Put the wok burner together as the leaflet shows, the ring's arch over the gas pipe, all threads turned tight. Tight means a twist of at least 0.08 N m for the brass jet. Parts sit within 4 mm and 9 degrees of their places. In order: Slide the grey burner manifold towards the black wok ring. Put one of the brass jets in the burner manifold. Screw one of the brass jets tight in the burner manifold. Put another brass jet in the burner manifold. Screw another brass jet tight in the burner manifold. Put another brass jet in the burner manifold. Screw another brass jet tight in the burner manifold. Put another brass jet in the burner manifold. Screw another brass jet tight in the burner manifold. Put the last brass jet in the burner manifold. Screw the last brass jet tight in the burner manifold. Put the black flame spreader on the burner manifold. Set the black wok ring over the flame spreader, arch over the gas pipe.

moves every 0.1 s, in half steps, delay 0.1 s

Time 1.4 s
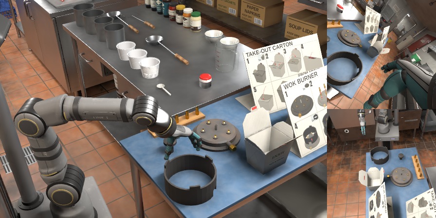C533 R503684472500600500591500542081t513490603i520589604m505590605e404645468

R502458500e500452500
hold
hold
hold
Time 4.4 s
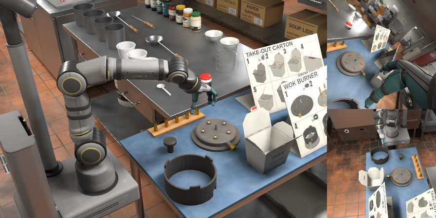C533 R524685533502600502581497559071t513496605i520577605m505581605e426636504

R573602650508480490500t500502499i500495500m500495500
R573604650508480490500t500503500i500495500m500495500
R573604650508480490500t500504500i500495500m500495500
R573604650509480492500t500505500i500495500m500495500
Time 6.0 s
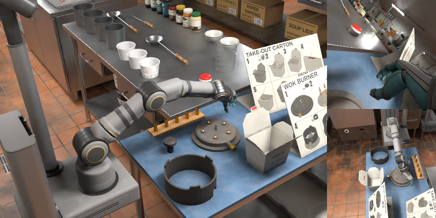C533 R559735606512598517556479580029t513515605i520554605m505558605e479673534

Rt500505500i500494500m500495500
Rt500506500i500494500m500495500
Rt500506500i500494500m500495500
Rt500506500i500494500m500495500
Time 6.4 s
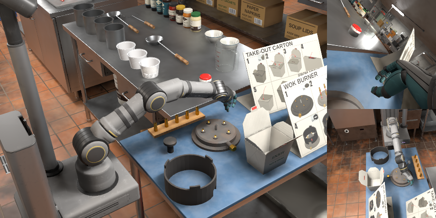C533 R560735607512598517556479580017t513520605i520548606m505552605e479673534

Rt500506500m500495500
R502498498t500506500m500495500
Rt500506500m500495500
Rt499506500m500496500
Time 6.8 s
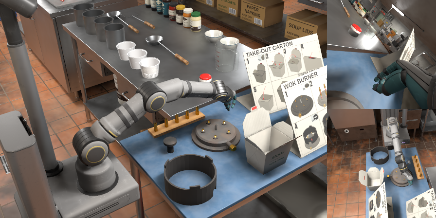C533 R560735607512598517556479580005t513527605i520542606m505546606e479673533

Rt499506500
Rt500506500
Rt500504499i500498499m500498499
Rt501506498i499497499m500497499
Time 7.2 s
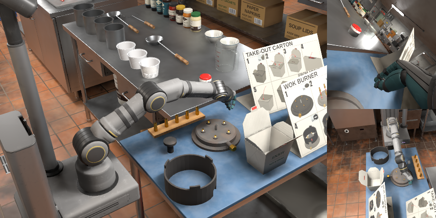C533 R560735606512598517556479580000t512533605i520542606m505542606e479673533

Rt501506498m500497499
Rt500504498i499498499m500498499
Rt500503499
hold
Rt501504499
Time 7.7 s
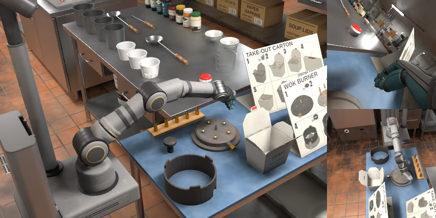C533 R560735606512598517556479580000t513534604i520541605m505541605e479673533

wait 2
R499510496
R496522493
R494542489
R493558485498500500500
R494564489
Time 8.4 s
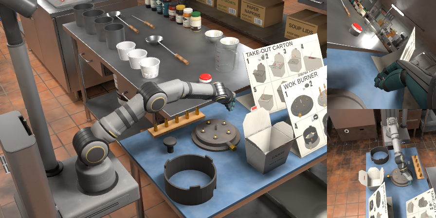C533 R559738606512598517556479580000t513535605i520542605m505541605e480674533

R496562493
R499548496
R500534498
R497518497
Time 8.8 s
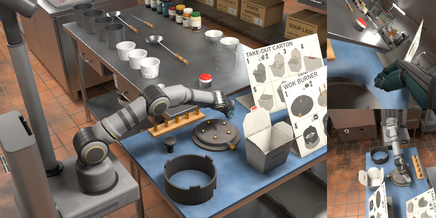C533 R559747604512598516556480580000t513535605i520542605m505541605e482677532

R494508491
R490502484
R484500475
R474498463
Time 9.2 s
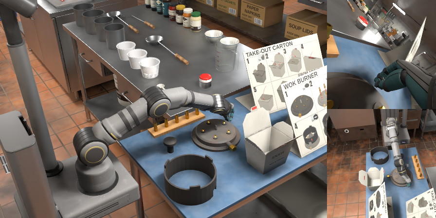C533 R558749604512598516556480580000t513535605i520542605m505541605e482677531

R465500450
R457502440500500502500
R451506433t500503498i498493497m499494496
R448510427t501512493i495484494m498485492
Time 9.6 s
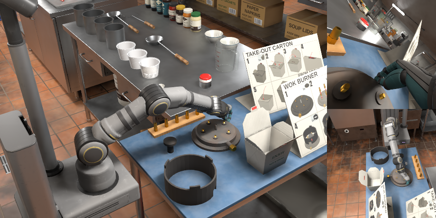C533 R555748600513598517556479580000t513543602i521545606m505544606e482671524

R447510425t503520484i493477489m498479487
R450510427t504521484i492474487m497478487
R451510431i494470486m497479487
R456508438i492476487
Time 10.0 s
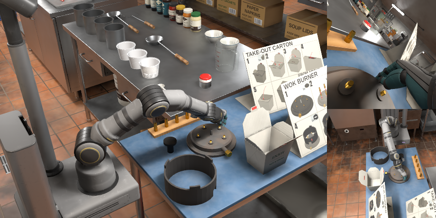C533 R547748589512598517556479580000t514549599i520544606m505544606e481665513

R463508449i491478488
R471506461
R480506472i491480489
hold
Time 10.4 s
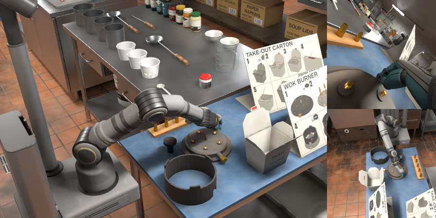C533 R542749582512598517556479580000t514548599i521541605m505542606e480663504

hold
hold
hold
R499496496t503518487i491481490m497481488
R505484505t502512493i493484492m498485491
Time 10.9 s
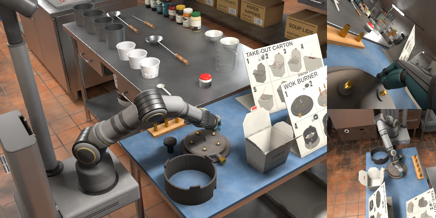C533 R541749580512598517556479580000t514549599i522541605m505542606e480663502

R517454521t501508496i494486494m498487493
R519422543498498502500t501506496i494488494m498488493
R497408580493494504500t500500499i498495497m499497496
R463416616486486509500t499485503i500507501m501511500
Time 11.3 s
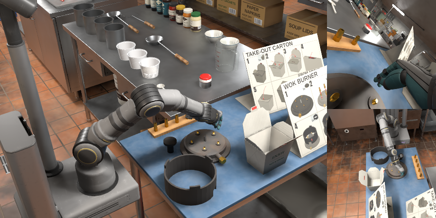C533 R543742584511598517556480580000t514545601i522540605m506539605e478660507

R431442646480482510500t498475504i498519501m500521502
R413466658476478513500t499474505i499519501m500518502
R413488647478480511500t499476505m500515502
R423502629480482510500i499507500m500506500
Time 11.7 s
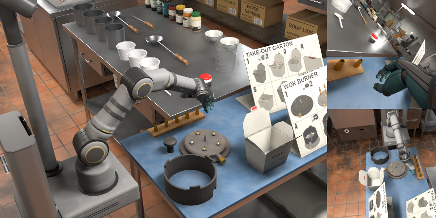C533 R533734604504600508549491587019t513525604i521556606m505556606e469656527

R444512592485488507500
R465516556491492504500
R483514526
hold
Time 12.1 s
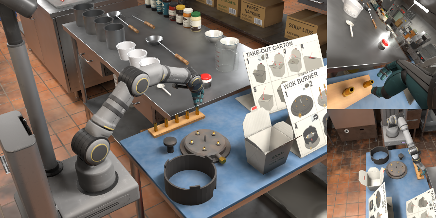C533 R525735618500600500543501590029t513519605i520560606m505560605e465661540

hold
hold
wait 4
R502512500
R502526500502500500500
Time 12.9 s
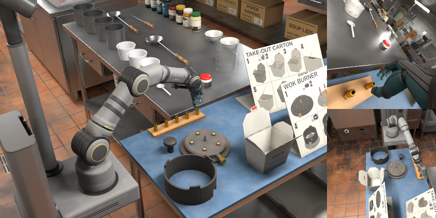C533 R524736619500600499543501591029t513519605i520560606m505560605e465662541

R502542500
R502548500t500504500i500496500m500497500
R502542498t500506500i500494500m500494500
R502530498t500506500i500494500
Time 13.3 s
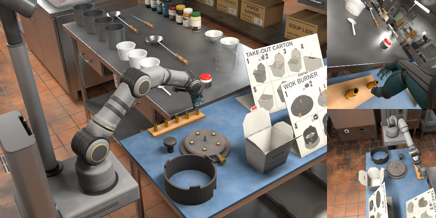C533 R524741619500600500542500591028t513519605i520559606m505560605e467664542

R502518498t500505500i500493500m500494500
Rt500504500i500493500m500494500
Rt500505500i500493500m500494500
Rt500505500i500493500m500494500
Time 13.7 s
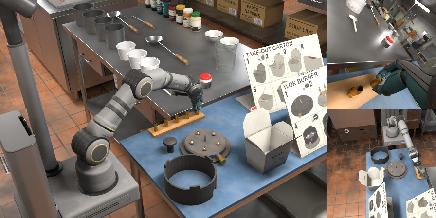C533 R524745619500600500543500591014t513526605i520551606m505553606e468665542

Rt500501499i500498499m500494499
Rt500504499i500496499m500498499
Rt500508498i499495498m500497498
Rt501510497i499495498
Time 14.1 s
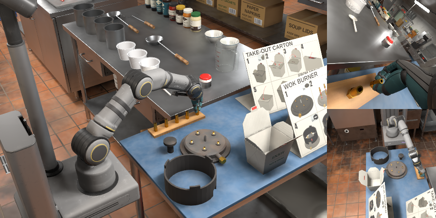C533 R524745619500600500543500591009t513526605i520548606m506548606e468665542

hold
hold
R500486498t501508498
R501470496500498500500
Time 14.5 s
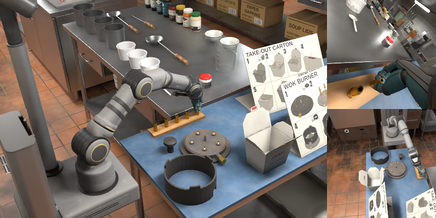C533 R524745619500600500543500591008t513528604i521548606m506549605e468665542

R503434485500496500500
R509406465500492500500
R522400422500482500500
R533412376500470500500e504446413
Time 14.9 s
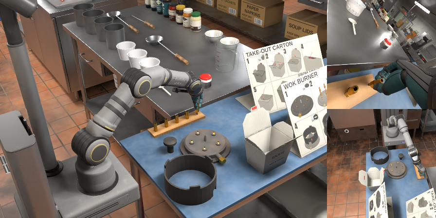C533 R525738618500600500541500591008t513528605i521548606m506549605e467662540

R544436339500462500500t501509497i498494498m499496498
R548452320500456500500t502510497i498493498
R548464312500456500500t502511497m499495498
R550470310500454500500
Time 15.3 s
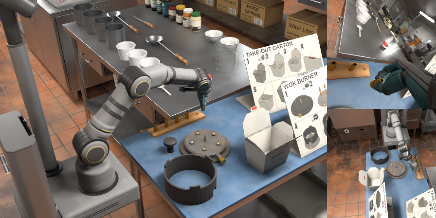C533 R529727601500600500528500596008t513528604i520548606m505548605e468654526

R550482310500454502500m500496498
R549500316500456502500i499492497
R540534352500464502500
R529564396500476500500
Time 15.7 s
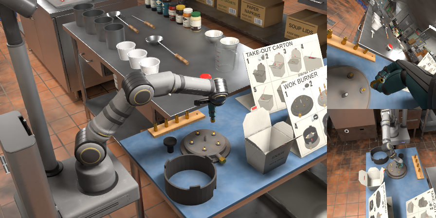C533 R538723570500600500502500600007t513528605i520548606m505548605e472654513

R514572442498486500500
R506558472t501508497i498495498m500498499
R502534489
R501516496
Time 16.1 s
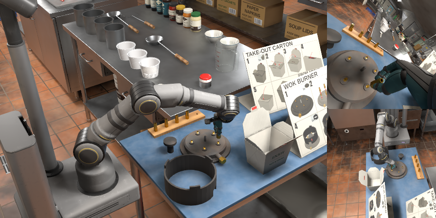C533 R541732556500600500491500600007t513528605i521548606m505548605e477658508

hold
R500502500
hold
hold
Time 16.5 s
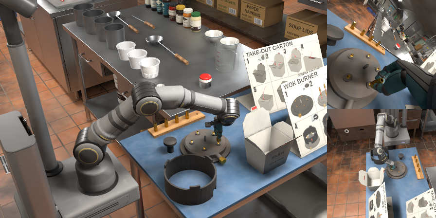C533 R541734556500600500491500600008t513528604i520548606m505548605e477659508

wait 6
R500500500
hold
Rt500507498i499494498
hold
hold
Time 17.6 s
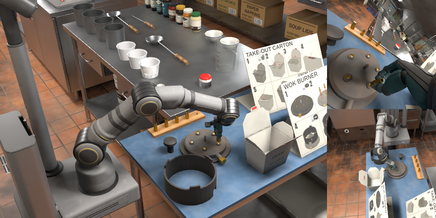C533 R541734556500600500491500600008t513528604i520548606m505548605e477659508

R500500502
R501504504502500502500
R499506506
R499510506
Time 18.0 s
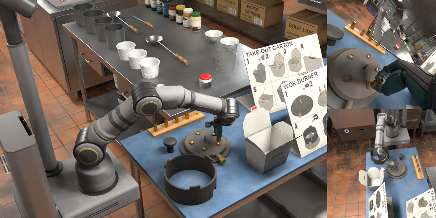C533 R541735556500600500491500600008t513528604i521548606m505548605e477659508

R499512504
R498512502
R500512500
R500510500
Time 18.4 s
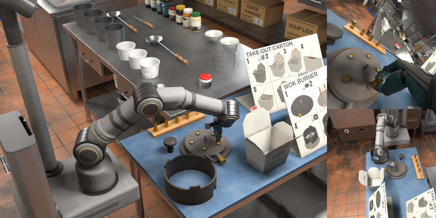C533 R541737557500600501491499600008t513528604i521548606m505548605e478660508

hold
hold
hold
R500500500496526501500
R500500502492554502500
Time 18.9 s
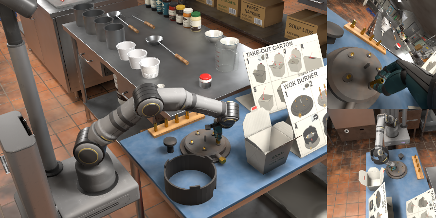C533 R541738557500600501491499600008t512528604i521547606m505548605e478661508

R500500502486594503500
R500502502480624504500t502508498i498494498
R502502502479646508500
R502502500482656510500t503510497
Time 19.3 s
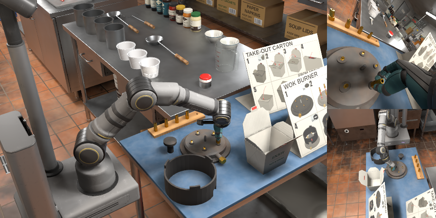C533 R541738557497600495528505596007t512528604i520547605m505548605e472654511

R503502497488658511500t503511497m500497499
R502502498492660510500t503512497i499494498m500496499
R501502496496660511500
R501502496498660511500i498493497e451544633
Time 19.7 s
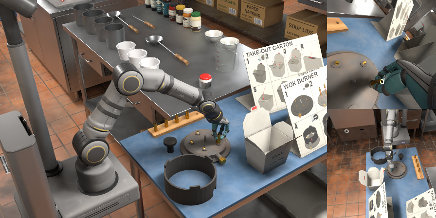C533 R541738557485599494588516544008t513528604i520547606m505549604e461649525

R499502496498660511500
R499502496500660510500
R497500497502660510500
R495502497504660509500
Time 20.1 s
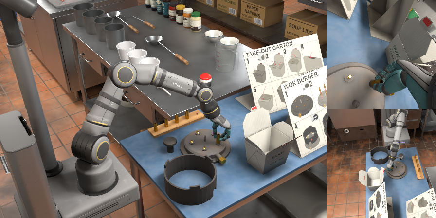C533 R541738557479598507594522474008t513528605i520547605m505549604e455656543

R494502499508660507500
R494502499509660506500
R492502502511660504500
R492504502511656504500
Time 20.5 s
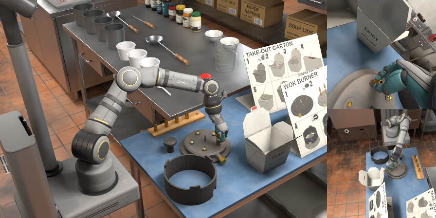C533 R541737557492596526534527410009t513527605i520548605m505550605e459667551

R493504504511638502500
R495504505508614500500t501509497i499494498m500496499
R497504505506578501500t500503499i500498500m500499500
R499504504504546501500t500499500i500501500m500501500
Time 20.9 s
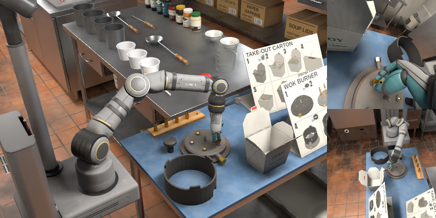C533 R541737556514595529463532413009t513527605i520548605m505550605e466674550

Rt500499500
Rt500498500i499502500m500502500
Rt500498500i500503500m500503501
Rt500495500i500508500m500507501
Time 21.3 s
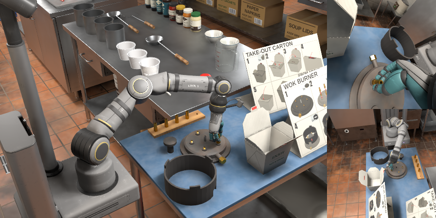C533 R541737557520594527446534423012t513526605i520549606m505551605e468675549

Ri500509499m500509501
Rm500510501
Ri500503500m500511502
R500504500500480500500i500500501m501511502
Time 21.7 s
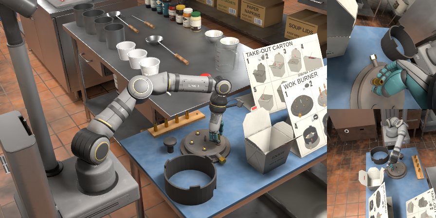C533 R541737557520594527446534423021t513522605i520557605m505553604e468675549

R500506500500452502500i500499500m501511502
R502504500502412502500m500498501
R504502499502376502500m500494500
R506500499502352500500
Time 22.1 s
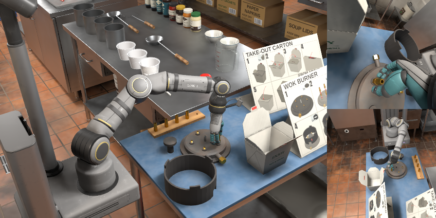C533 R541738557514594531461534414028t513521605i520558605m506564606e467674550

R506500501500338500500e462448494
R506500501500334500500
R505500503500332500500
R505500503500332500500
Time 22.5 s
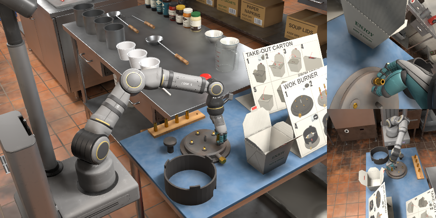C533 R541738558487594533534535413025t513521605i520558605m506558606e461666549

R503498503500332500500
R503498503500332500500
R503498505502332500500
R501498506502332500500
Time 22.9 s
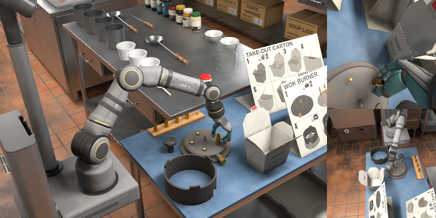C533 R541739558466593510589536471025t513520605i520558605m506558606e461658541

R499498506502332500500
R497496507500332500500
R497496505500332500500e543514452
R497498503500332500500
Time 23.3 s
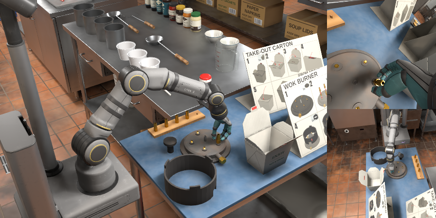C533 R541739558470593480579536550025t513520605i520558605m506558606e467655531

R496500501500332502500
R496498501502332502500
R494500499500332502500
R493500497500332500500
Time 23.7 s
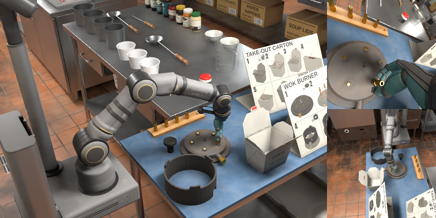C533 R541738558496593463511537592025t513520605i520558605m506558606e473659525

R493500495500332500500
R494498493500332500500
R496498493500332500500
R498498492500344500500
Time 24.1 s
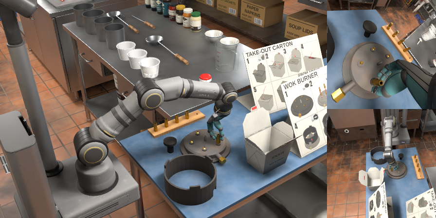C533 R541738558526593473436537567025t513521605i520558605m506558606e479665524

R499500494500364500500t500502499m500499499
R499500496500400500500t500506499i500496500m500494499
R500500498500436500500m500495500
Rt500504500i500496500
